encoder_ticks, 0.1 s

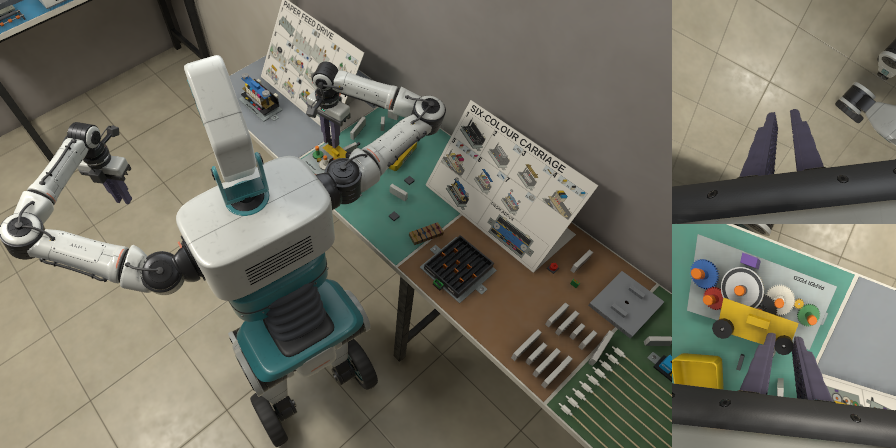R joints 93 82 -81 121 -84 99 -70, 354 -374 898, 0 0 -100, 94 34 0, 24. L joints 116 49 -108 98 107 -90 2, 470 261 937, 0 0 -100, -69 -72 0, 19. Torso joints 275. Base. Camera -701 169 2150, 51 -26 -82, -52 -85 -6
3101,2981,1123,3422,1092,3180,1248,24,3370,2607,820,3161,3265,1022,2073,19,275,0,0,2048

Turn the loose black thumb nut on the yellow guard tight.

3089,2989,1137,3426,1092,3177,1551,1,3370,2607,820,3162,3265,1022,2074,19,275,0,0,2048
